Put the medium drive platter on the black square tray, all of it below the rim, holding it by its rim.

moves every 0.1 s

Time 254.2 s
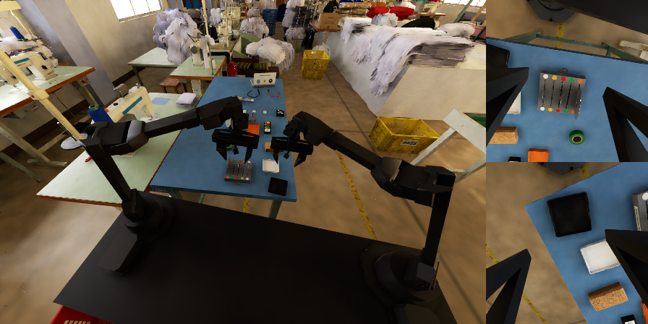C548 R545625360501600499402501521066 L493610350498600500402499521066

R500490500502500502500 L500493500501500498500
R503490500 L500495502500503499500
R507490499 L500497505499507500500
R517489498 L500501510498513502500
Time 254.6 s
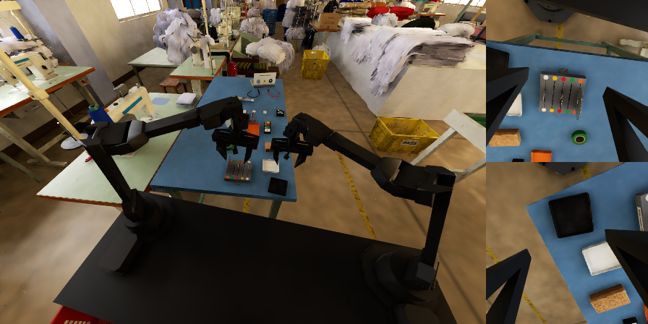C548 R546627360502600498402503520066 L492611350497600499404498526066

R528485497 L500505516497517503500
R538482495 L500508520496520504500
R545482491 L499510522496521505500
R549484488 L500510523496521505500
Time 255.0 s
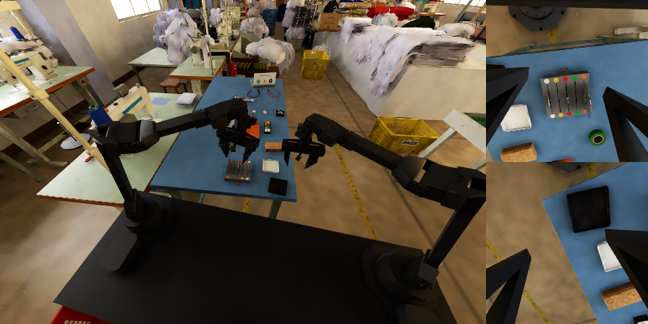C548 R555626358502600498402502520066 L492615355491600496411494546066

R549486486 L500510522497521505500
R547487487 L501509521497522505500
R543487489 L501509520497522505500
R536487491 L501509520496522506500
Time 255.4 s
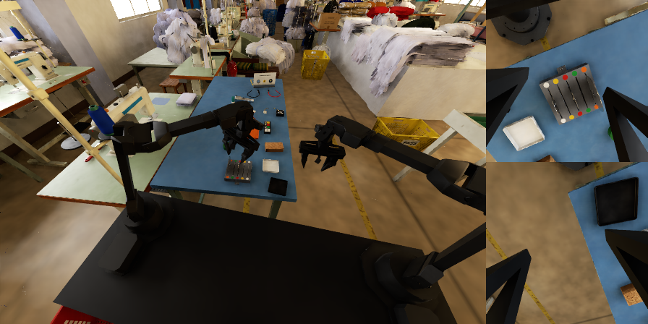C548 R572625354501600498402502520066 L492620362481598494429491570066

R527488494 L501509521496522506500
R518489496 L501509521496522506500
L501510522497522505500
L501510522497521505500
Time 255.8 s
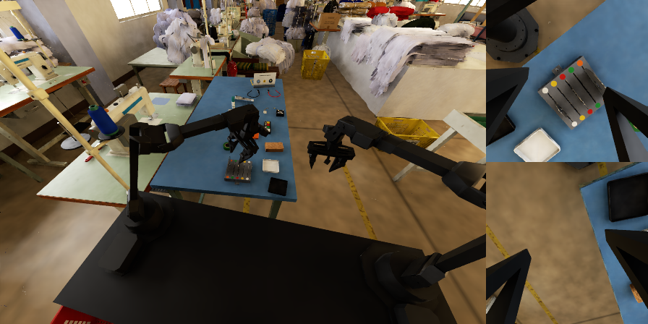C548 R577625353501600498402502521066 L492625367473596494448490585066

L502510522497521505500
L501509522497522505500
L501509523497522505500
L501509523497522505500
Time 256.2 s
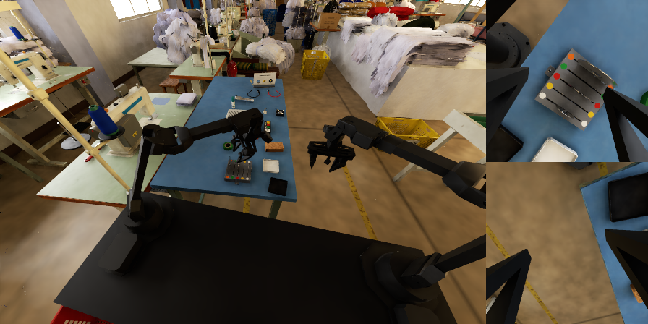C548 R578625353501600498402502521066 L492630373465594497473493596066

L501511524497522505500
L500513526497522505500
L500515527497522505500
L500513526498519504500
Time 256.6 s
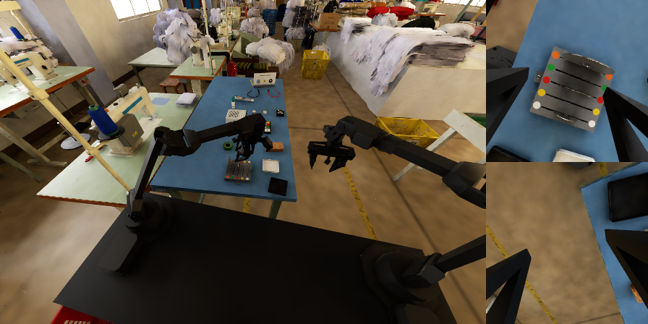C548 R578625353501600498402502521066 L491637381457590503503498600066

L501510522499515502500
L502504516501509500500
hold
hold
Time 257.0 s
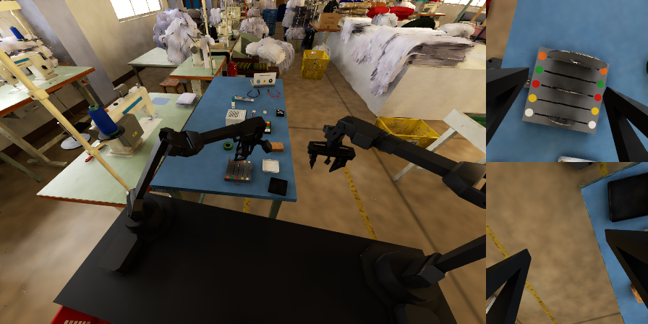C548 R578625353501600498402502521066 L491640385455589506513500599066

hold
L502497504
L503510507501500498500
L504525509500499497500
L503541511
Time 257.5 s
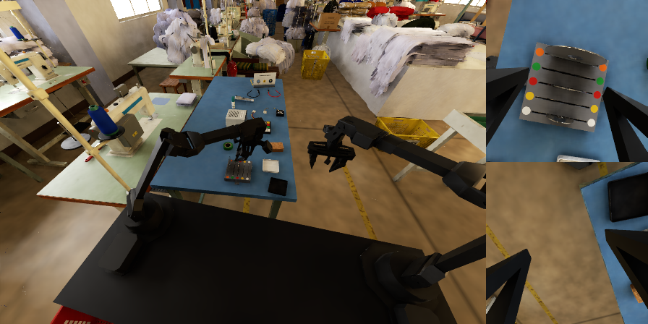C548 R578625353501600498402502521066 L492642386456590507514499599066

L502548512500498497500
L502548510
L502543507
L502535503
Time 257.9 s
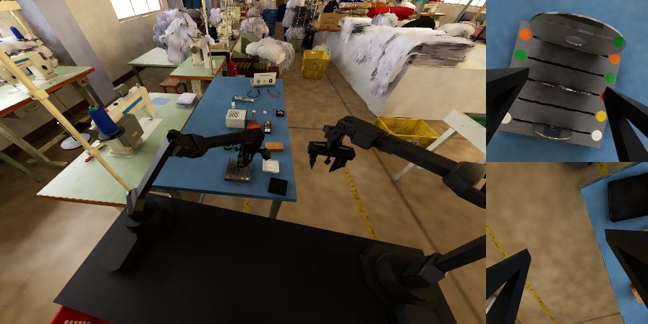C548 R578625353501600498402502521066 L493657389458591506512499599066

L501526501
L501517501
L501510501
L501505501
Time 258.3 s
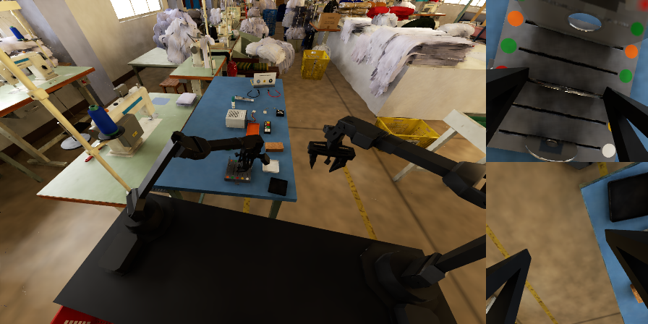C548 R578625353501600498402502521066 L493667390458591506512499599066

hold
hold
hold
L501497501500500500495
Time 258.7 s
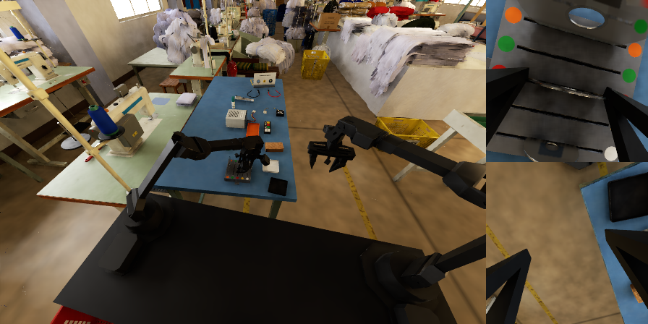C548 R578625353501600498402502521066 L493668390458591506512499599066

hold
hold
hold
L503494502501500498500
